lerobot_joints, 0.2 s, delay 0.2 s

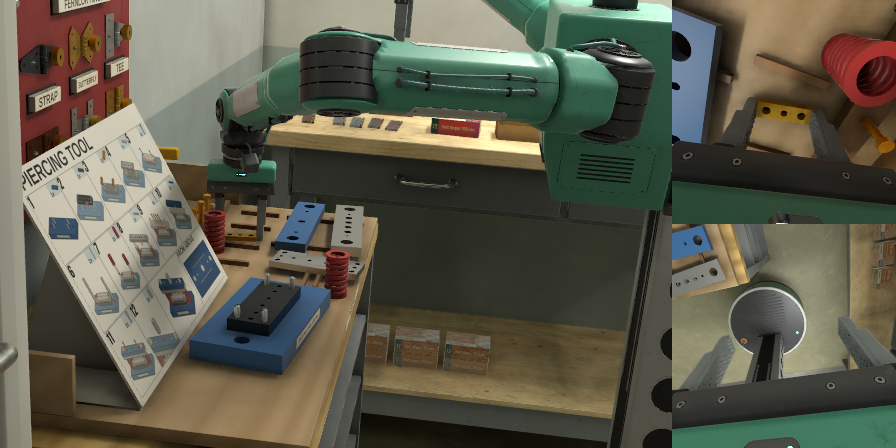R joints 119 51 -86 124 -60 101 -104, 409 -203 341, 0 1 -100, 0 -100 -1, 110. L joints 95 29 -112 90 -85 71 -19, 626 134 32, -1 0 -100, 98 20 -1, 55. Torso joints 616. Base. Camera 253 1670 566, 13 -94 -31, -99 -16 6
{"right_j1.pos": 119.2, "right_j2.pos": 51.3, "right_j3.pos": -85.8, "right_j4.pos": 123.7, "right_j5.pos": -59.6, "right_j6.pos": 101.1, "right_j7.pos": -103.8, "right_grip.pos": 100, "left_j1.pos": 95.4, "left_j2.pos": 28.7, "left_j3.pos": -111.8, "left_j4.pos": 90.0, "left_j5.pos": -84.9, "left_j6.pos": 70.9, "left_j7.pos": -19.1, "left_grip.pos": 50, "t1.pos": 615.9, "forward.pos": 0.0, "left.pos": 0.0, "turn_left.pos": 0.0}

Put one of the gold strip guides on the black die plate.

{"right_j1.pos": 119.2, "right_j2.pos": 51.3, "right_j3.pos": -85.8, "right_j4.pos": 123.7, "right_j5.pos": -59.6, "right_j6.pos": 101.1, "right_j7.pos": -103.8, "right_grip.pos": 100, "left_j1.pos": 96.3, "left_j2.pos": 29.2, "left_j3.pos": -111.3, "left_j4.pos": 90.8, "left_j5.pos": -84.3, "left_j6.pos": 71.8, "left_j7.pos": -18.9, "left_grip.pos": 41, "t1.pos": 616.0, "forward.pos": 0.0, "left.pos": -0.1, "turn_left.pos": 0.0}
